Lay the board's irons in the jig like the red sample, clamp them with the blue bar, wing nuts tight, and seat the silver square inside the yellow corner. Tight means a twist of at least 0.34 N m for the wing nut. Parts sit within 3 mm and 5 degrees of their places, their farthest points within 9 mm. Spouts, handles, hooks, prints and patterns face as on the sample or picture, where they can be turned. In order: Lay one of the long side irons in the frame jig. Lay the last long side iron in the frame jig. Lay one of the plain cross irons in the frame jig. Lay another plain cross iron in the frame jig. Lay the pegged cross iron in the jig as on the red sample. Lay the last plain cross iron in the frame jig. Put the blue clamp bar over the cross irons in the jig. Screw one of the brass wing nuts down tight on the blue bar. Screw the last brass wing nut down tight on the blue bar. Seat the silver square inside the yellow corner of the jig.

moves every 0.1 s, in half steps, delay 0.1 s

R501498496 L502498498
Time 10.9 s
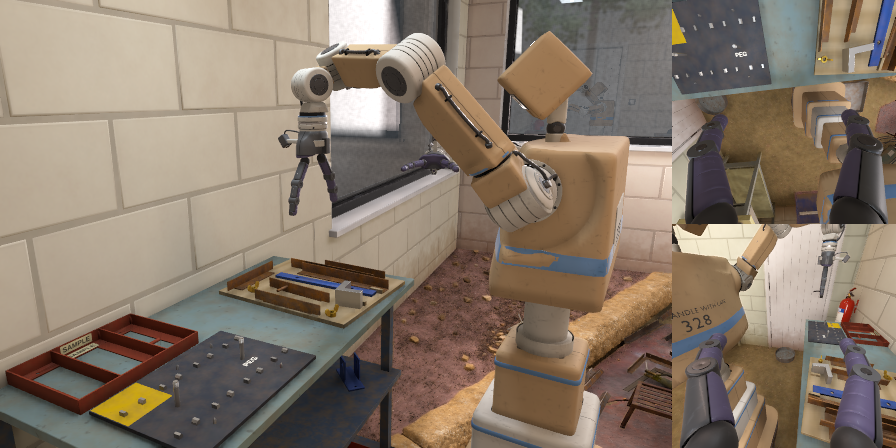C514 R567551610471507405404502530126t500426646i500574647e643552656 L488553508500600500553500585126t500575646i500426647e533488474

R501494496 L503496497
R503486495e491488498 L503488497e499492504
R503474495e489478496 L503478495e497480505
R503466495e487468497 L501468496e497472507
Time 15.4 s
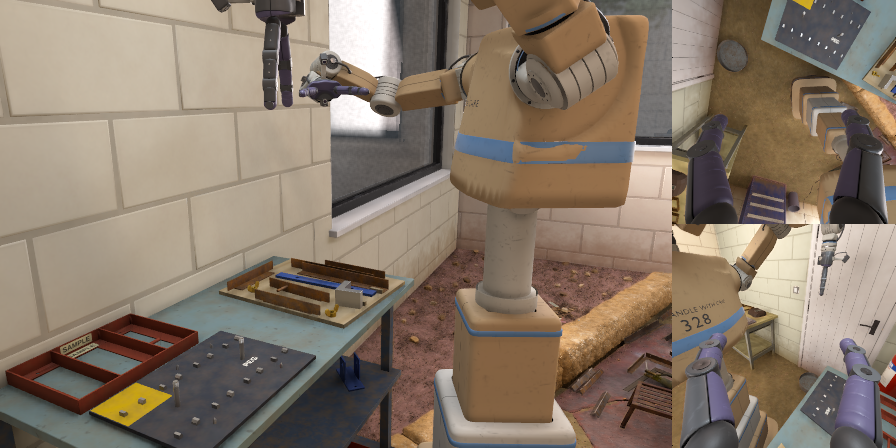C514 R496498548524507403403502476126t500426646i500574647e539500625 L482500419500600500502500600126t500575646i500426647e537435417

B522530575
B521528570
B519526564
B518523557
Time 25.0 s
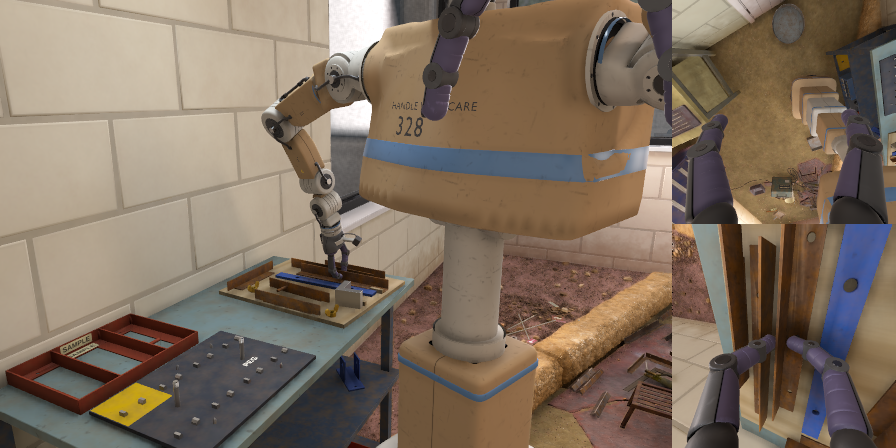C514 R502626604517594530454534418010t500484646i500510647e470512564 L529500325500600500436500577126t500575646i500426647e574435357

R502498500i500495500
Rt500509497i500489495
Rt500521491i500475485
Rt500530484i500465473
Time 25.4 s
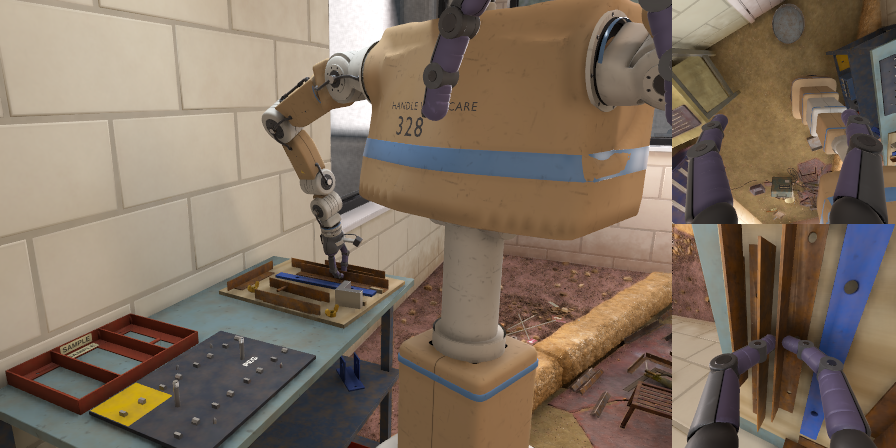C514 R502627604517594530455534418002t500485646i500504646e470512564 L529500325500600500436500577126t500575646i500426647e574435357

R502494500t500530481i500463469
R502482500t500530482i500462470
R502466500500498500500
R500444500t500528483i500462469
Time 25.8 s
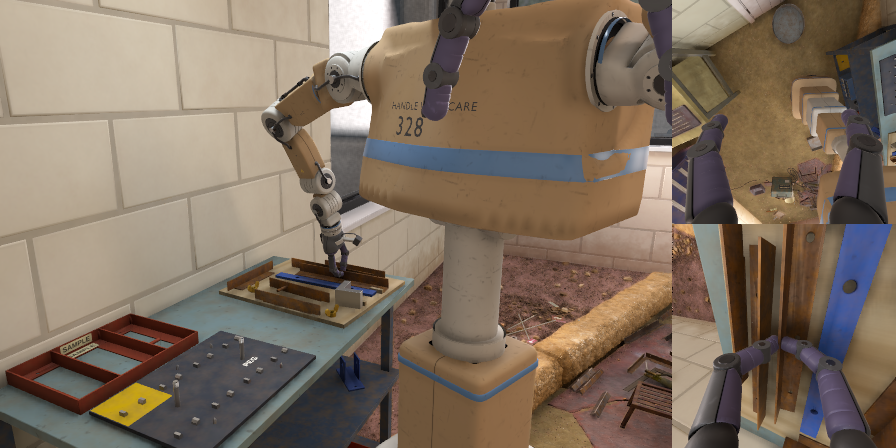C514 R502625603517594530455534417000t500490645i500502644e470511564 L529500325500600500436500577126t500575646i500426647e574435357

R491430496500496500500i500461468
R460432486498488502500
R429444474497480503500
R413464466494476501500
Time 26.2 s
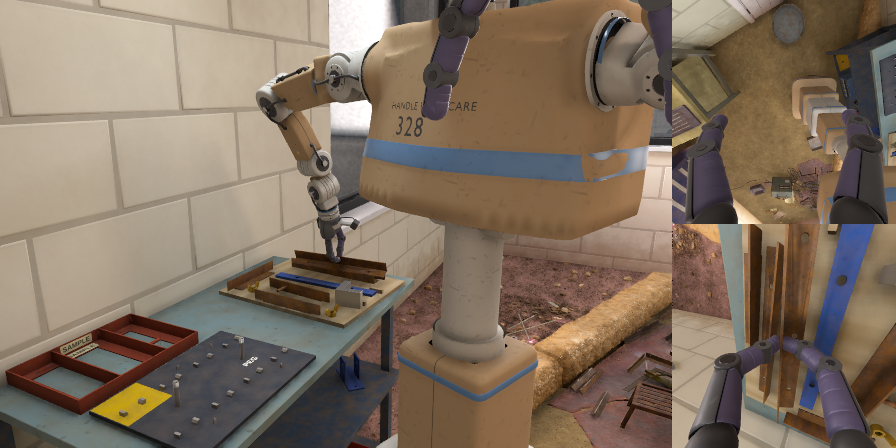C514 R498613602514594530459534415000t500490644i500503645e466497565 L529500325500600500436500577126t500575646i500426647e574435357

R410484460492474502500
R407492457492472502500
R406494453494470501500
R409496448495470503500
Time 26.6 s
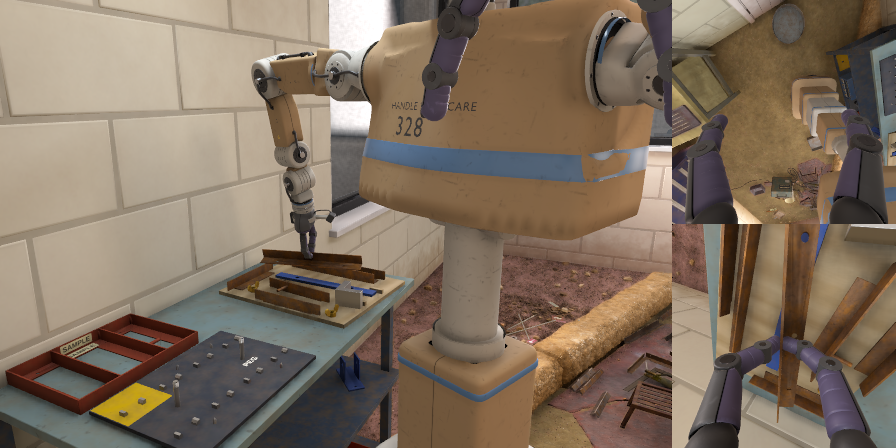C514 R478609593508596528476529407000t500490644i500503645e465486564 L529500325500600500436500577126t500575646i500426647e574435357

R414496443493470504500
R418496440494470501500
R417496436494470501500
R424496432492470500500
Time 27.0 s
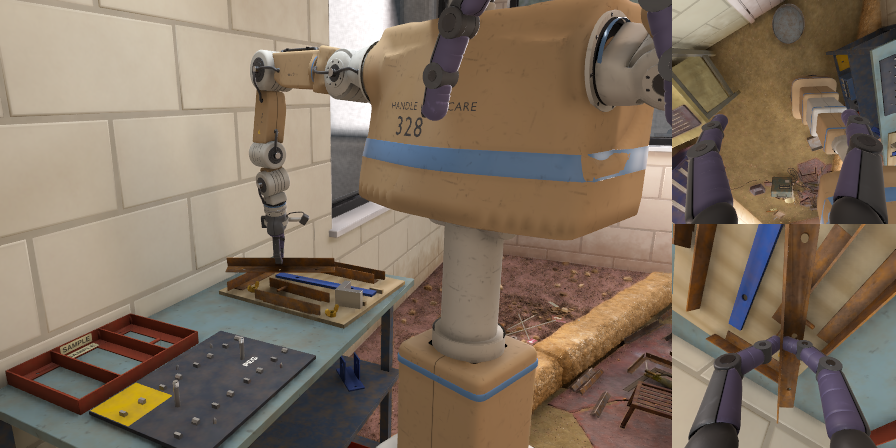C514 R458609581501597524498524403000t500490644i500503645e464484563 L529500325500600500436500577126t500575646i500426647e574435357

R425496426492468500500
R432496423494468499500
R433494418494468499500
R441496415492468500500
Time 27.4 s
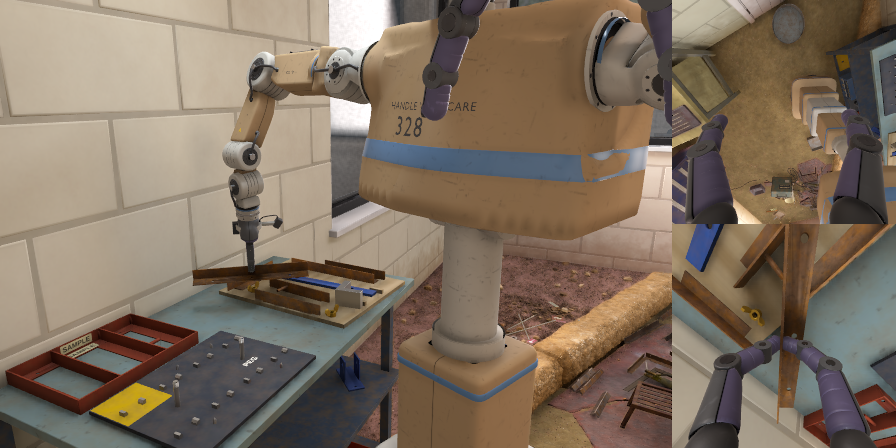C514 R441609565496598519522519404000t500490644i500503645e462488562 L529500325500600500436500577126t500575646i500426647e574435357

R444496412492468500500
R450496409494468499500
R453494404493468497500
R461494404493468497500
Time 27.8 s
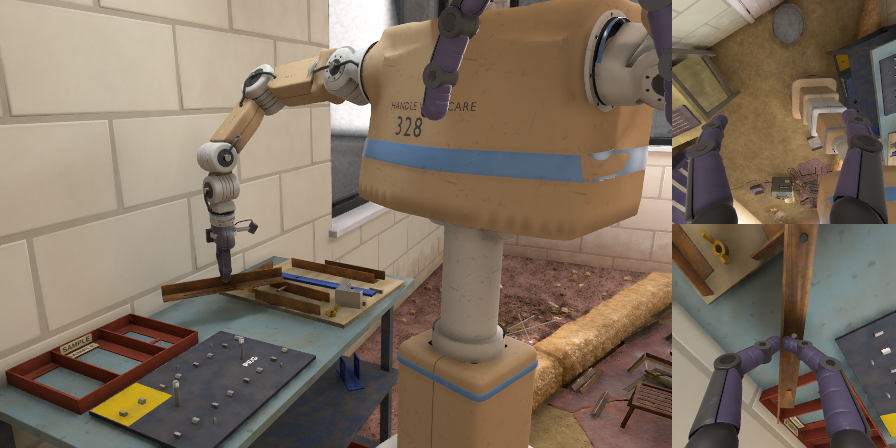C514 R428609545494599512545514411000t500490644i500503645e459497559 L529500325500600500436500577126t500575646i500426647e574435357

R464496401495468497500e470548455
R470496400495470497500
R474494397495470497500
R479496394495470495500
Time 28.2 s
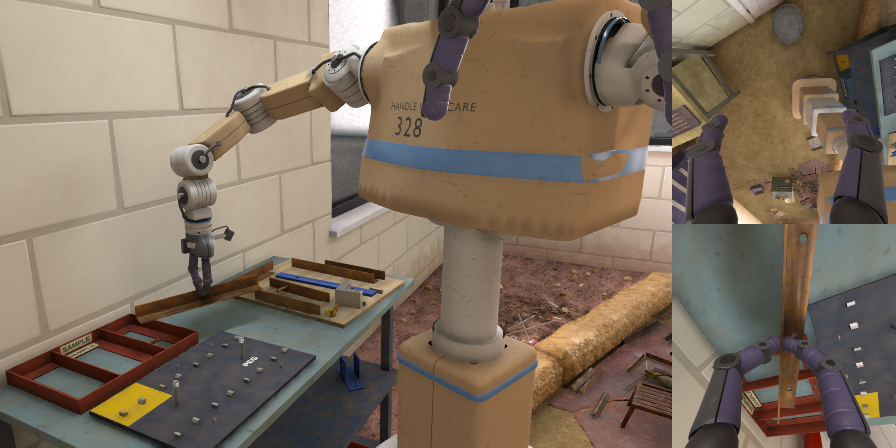C514 R419609524495600507565508424000t500490644i500503645e454507550 L529500324500600500436500577126t500575646i500426647e574435357

R484496397495472497500
R488496396495472497500t500526484i500460467
R492498395497472497500
R496512405497476497500
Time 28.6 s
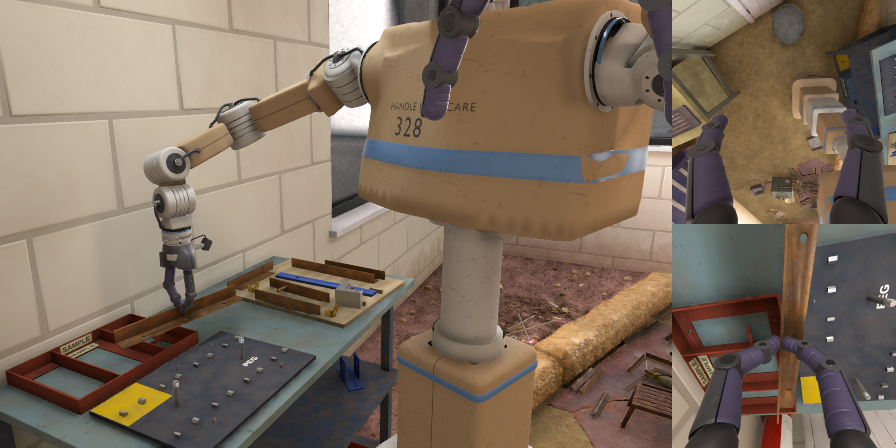C514 R415609500497600502580503440000t500490644i500503645e448515536 L529500324500600500436500577126t500575646i500426647e575435357

R501530418497480497500
R503544448498488498500
R502546481498496500500
R504538499
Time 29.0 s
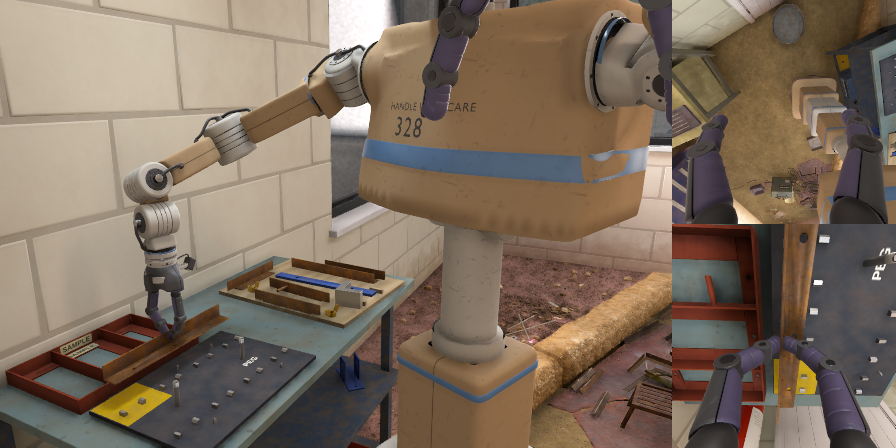C514 R414616483500600500588500453000t500490644i500503645e445521519 L529500324500600500436500577126t500575646i500426647e575435357

R502522502
R502508502500500502500
hold
hold
